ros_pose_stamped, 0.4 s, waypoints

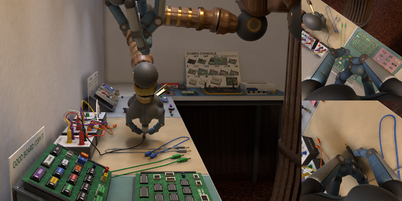R 524 -74 41, -2 -60 -80, 3 80 -60, 0, tips 0 20 148, 20 1 179, 0 -24 107, -20 0 179. L 542 365 366, -23 -29 -93, -95 25 15, 0, tips 0 -20 151, 20 0 179, 0 24 108, -20 0 179. Base. Camera 581 1174 383, -6 -98 -18, -100 6 0
right_pose: {position: {x: 0.5236, y: -0.0738, z: 0.0409}, orientation: {x: -0.020, y: -0.948, z: 0.318, w: 0.006}}
right_gripper: {position: 0.0000}
right_thumb: {thumb_x: 0.0000, thumb_y: 0.0204, thumb_z: 0.1480}
right_index: {index_x: 0.0203, index_y: 0.0006, index_z: 0.1793}
right_middle: {middle_x: 0.0000, middle_y: -0.0239, middle_z: 0.1069}
right_ring: {ring_x: -0.0200, ring_y: -0.0002, ring_z: 0.1793}
left_pose: {position: {x: 0.5418, y: 0.3652, z: 0.3656}, orientation: {x: 0.609, y: -0.770, z: 0.045, w: 0.183}}
left_gripper: {position: 0.0000}
left_thumb: {thumb_x: 0.0000, thumb_y: -0.0196, thumb_z: 0.1505}
left_index: {index_x: 0.0195, index_y: -0.0004, index_z: 0.1790}
left_middle: {middle_x: 0.0000, middle_y: 0.0240, middle_z: 0.1076}
left_ring: {ring_x: -0.0198, ring_y: 0.0000, ring_z: 0.1789}
base: {forward: 0.0000, left: 0.0000, turn_left: 0.000}

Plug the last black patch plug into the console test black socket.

right_pose: {position: {x: 0.5234, y: -0.0757, z: 0.0398}, orientation: {x: -0.020, y: -0.948, z: 0.318, w: 0.006}}
right_thumb: {thumb_x: 0.0000, thumb_y: 0.0263, thumb_z: 0.1426}
right_index: {index_x: 0.0202, index_y: 0.0005, index_z: 0.1793}
right_middle: {middle_x: 0.0000, middle_y: -0.0259, middle_z: 0.1129}
right_ring: {ring_x: -0.0197, ring_y: 0.0006, ring_z: 0.1794}
left_pose: {position: {x: 0.5417, y: 0.3650, z: 0.3658}, orientation: {x: 0.609, y: -0.771, z: 0.045, w: 0.183}}
left_thumb: {thumb_x: 0.0000, thumb_y: -0.0256, thumb_z: 0.1416}
left_index: {index_x: 0.0203, index_y: -0.0003, index_z: 0.1791}
left_middle: {middle_x: 0.0000, middle_y: 0.0256, middle_z: 0.1129}
left_ring: {ring_x: -0.0199, ring_y: -0.0003, ring_z: 0.1782}
